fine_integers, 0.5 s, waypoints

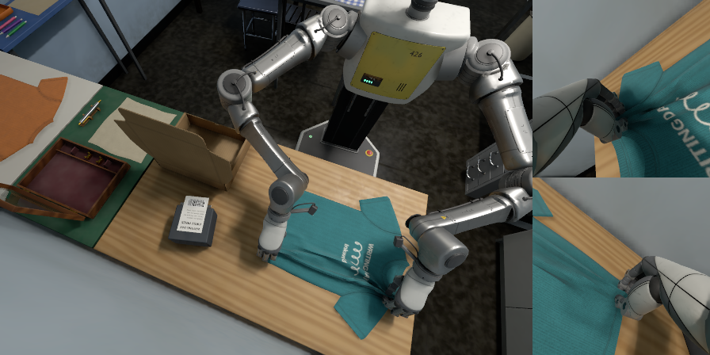R 768 -196 14, 3 0 -100, 100 -4 3, 0, tips 19 50 128, 24 66 133, 6 65 132, -11 69 131. L 786 174 14, 3 0 -100, -100 5 -3, 0, tips 19 -49 129, 24 -65 133, 6 -66 133, -11 -68 131. Base. Camera 902 -184 812, -41 -13 -90, -33 95 1
76825,-19615,1411,22563,21573,246,0,1901,5022,12839,2385,6566,13277,613,6532,13214,-1131,6873,13136,78563,17407,1412,-21534,22618,-282,35,1879,-4903,12864,2388,-6526,13289,648,-6589,13291,-1140,-6834,13138,0,0,0

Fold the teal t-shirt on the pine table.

76811,-19591,1017,22579,21579,207,487,1659,4353,13193,2402,6500,13476,608,6565,13374,-1130,6400,13137,78508,17418,954,-21565,22629,-218,620,1638,-4236,13217,2420,-6484,13450,649,-6594,13431,-1140,-6427,13138,-10,0,0
